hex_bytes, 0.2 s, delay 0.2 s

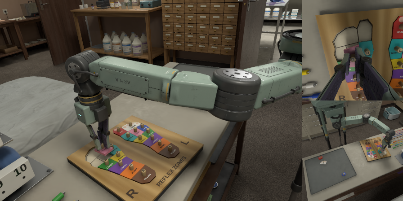R -184 429 548, 0 100 0, 70 0 71, 10. Base. Camera 503, -3 47 88, 100 7 0

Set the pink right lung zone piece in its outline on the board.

8018008627FB7FF820FFF800800800
